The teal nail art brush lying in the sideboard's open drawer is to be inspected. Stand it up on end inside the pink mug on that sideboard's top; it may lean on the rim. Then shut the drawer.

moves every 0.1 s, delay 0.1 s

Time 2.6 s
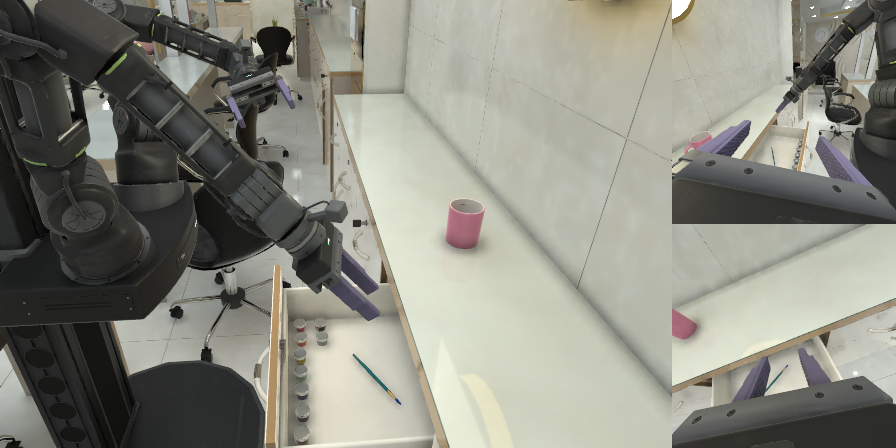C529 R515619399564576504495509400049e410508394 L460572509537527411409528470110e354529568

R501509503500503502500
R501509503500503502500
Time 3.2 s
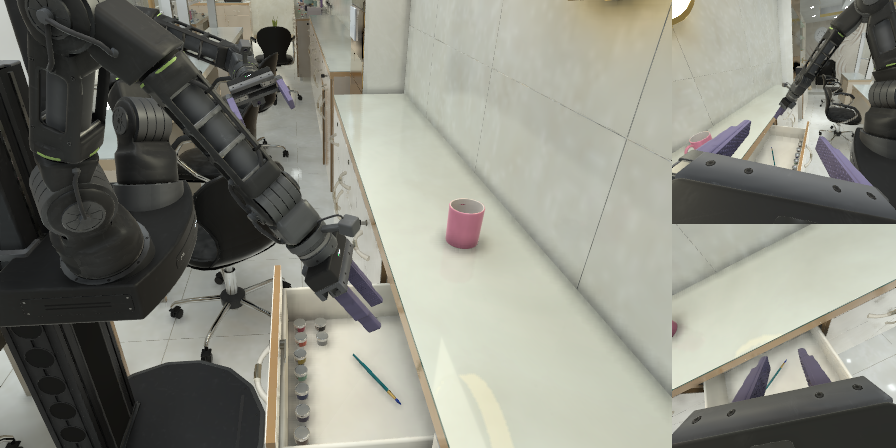C529 R517630402558582497485508402045e421509403 L460572508537527411409528470110e354529568

R507547515499511508500
R506546514500509507500
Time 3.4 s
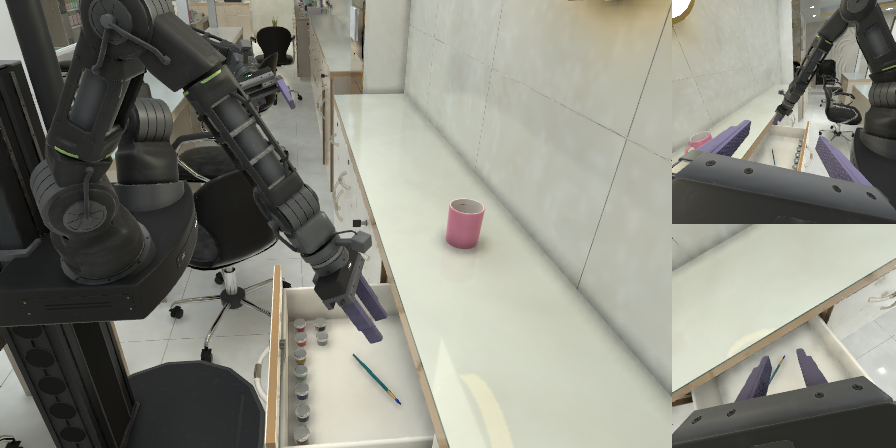C529 R520643407550586491473505404044e437515418 L460572509537527411409528470110e354529568

R507545514500508506497
R507545513500507505500
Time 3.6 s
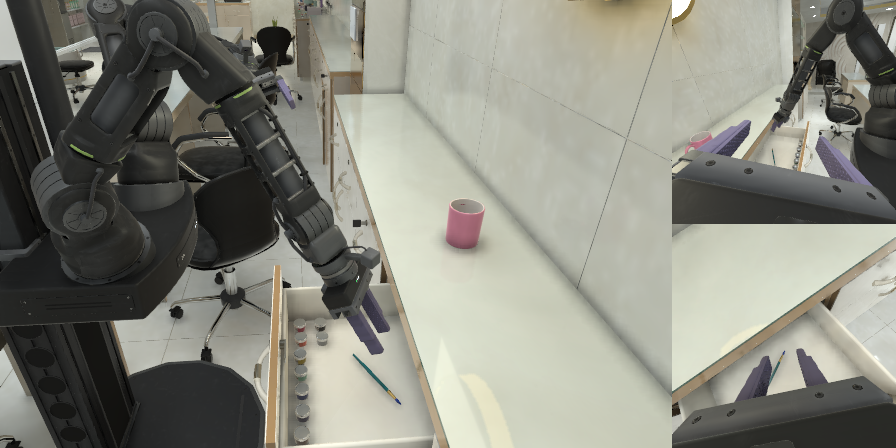C529 R521651409546588489468504405041e441519422 L460572509537527411409528470110e354529568

R507544513500506504500
R507544512500505504500
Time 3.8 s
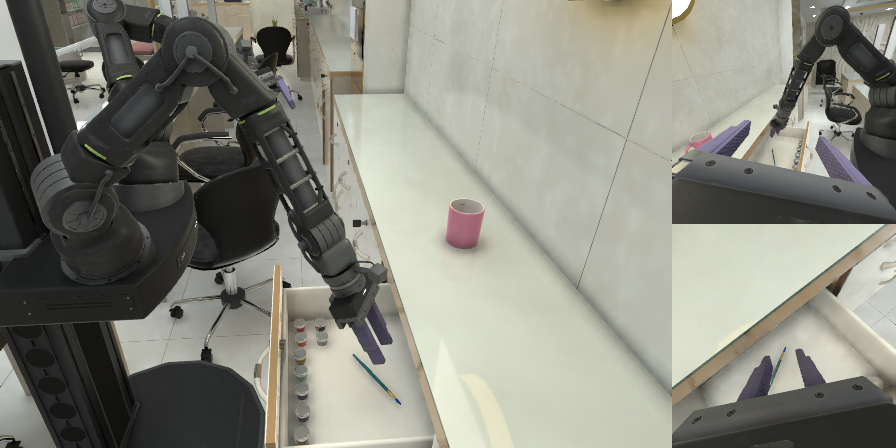C529 R523661412542590486463503407041e449526430 L460572509537527411409528470110e354529568

R507542512500504503500
R506538511500503502500
